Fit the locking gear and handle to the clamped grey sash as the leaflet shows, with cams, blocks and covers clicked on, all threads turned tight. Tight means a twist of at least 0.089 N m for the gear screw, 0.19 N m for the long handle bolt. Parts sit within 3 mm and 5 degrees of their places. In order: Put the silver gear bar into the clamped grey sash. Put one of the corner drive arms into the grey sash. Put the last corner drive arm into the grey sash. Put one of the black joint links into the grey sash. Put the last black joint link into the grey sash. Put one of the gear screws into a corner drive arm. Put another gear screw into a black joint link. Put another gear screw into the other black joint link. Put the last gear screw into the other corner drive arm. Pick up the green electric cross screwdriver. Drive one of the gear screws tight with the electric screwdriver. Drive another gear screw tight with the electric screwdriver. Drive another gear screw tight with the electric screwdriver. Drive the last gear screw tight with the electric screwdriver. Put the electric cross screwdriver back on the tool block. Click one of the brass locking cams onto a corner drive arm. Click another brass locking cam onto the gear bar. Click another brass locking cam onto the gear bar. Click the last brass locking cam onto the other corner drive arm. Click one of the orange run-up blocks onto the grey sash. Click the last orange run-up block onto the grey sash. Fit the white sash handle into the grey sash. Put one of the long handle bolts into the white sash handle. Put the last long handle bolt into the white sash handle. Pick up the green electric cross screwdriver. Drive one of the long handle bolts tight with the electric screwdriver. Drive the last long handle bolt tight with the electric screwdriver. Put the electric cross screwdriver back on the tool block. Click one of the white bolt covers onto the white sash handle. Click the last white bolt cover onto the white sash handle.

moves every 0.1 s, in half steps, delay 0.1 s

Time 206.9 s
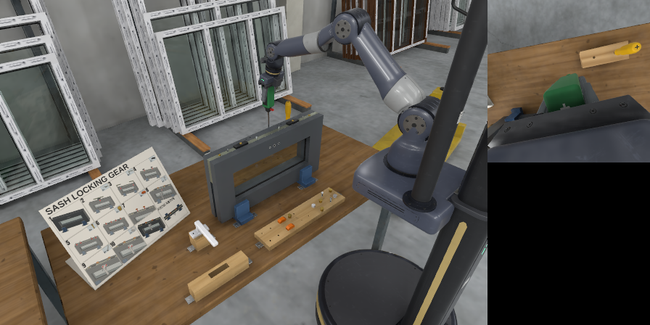C534 R519655598482597518572500569042e583566530

R540532587500506500500
R539530586501508502500
R532524571503508501500
R522516547502506499500
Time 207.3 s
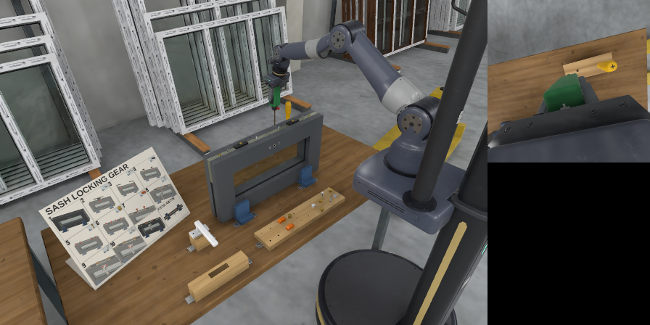C534 R527663617483597519576500565042e585578541

R513508523500504500500
hold
hold
hold
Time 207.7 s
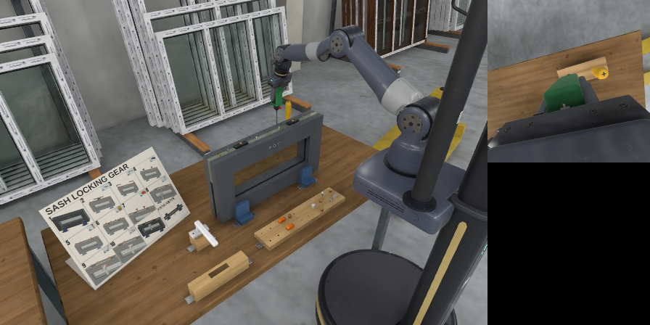C534 R528664620484597520577500564042e585580543

hold
R502496499
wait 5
R501496497
hold
R499496498
R501496497
hold
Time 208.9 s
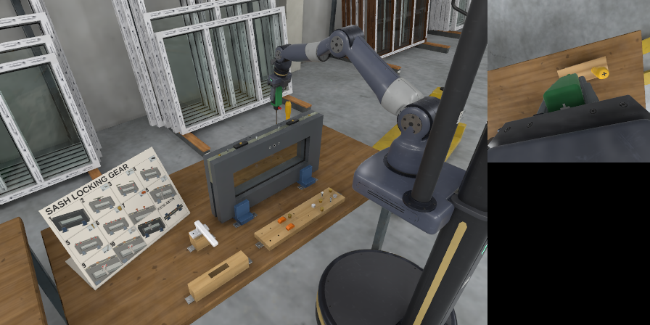C534 R528664620484597520577500564042e585580543

hold
R501516497
R501534497
R501538497
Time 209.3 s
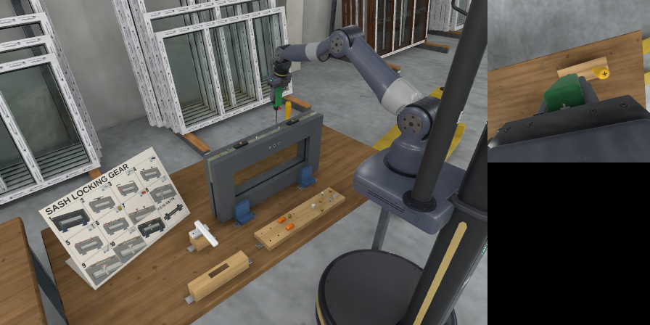C534 R528667619484597519577500564042e585582543

R501530497
R502522499
R504516499
hold
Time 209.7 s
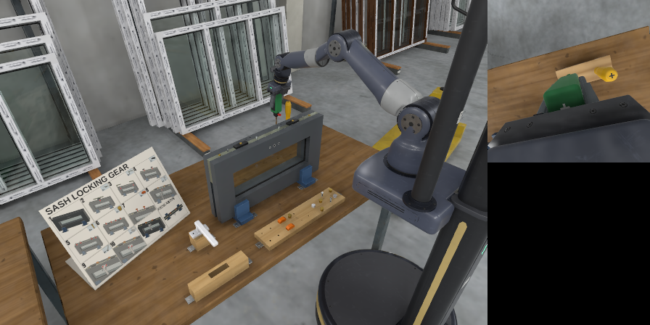C534 R528674619484597519577500564042e584584544

R502498499
hold
hold
R501514497
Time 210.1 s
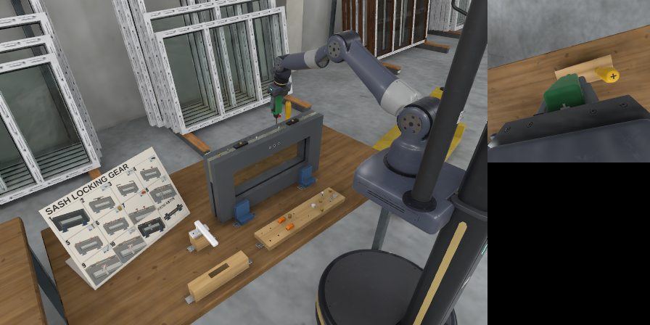C534 R528675619484597519577500564042e584585544

R501534497
R502540499
R502534499
R502526499
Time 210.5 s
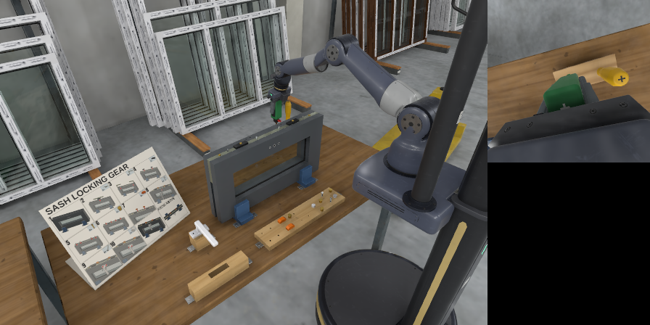C534 R528683619484597519577500564042e583589546

R502518499
R502508499
hold
hold
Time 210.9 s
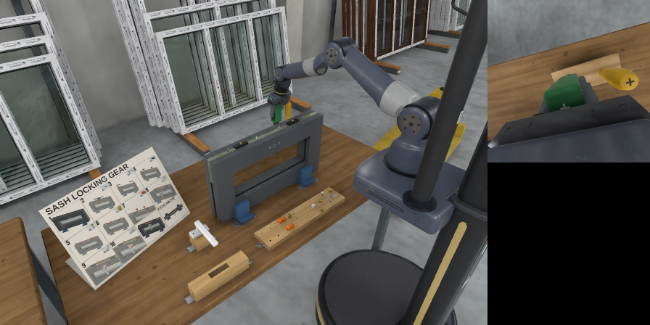C534 R528686619484597519577500564042e582591546

R502498499500500500518
hold
hold
hold
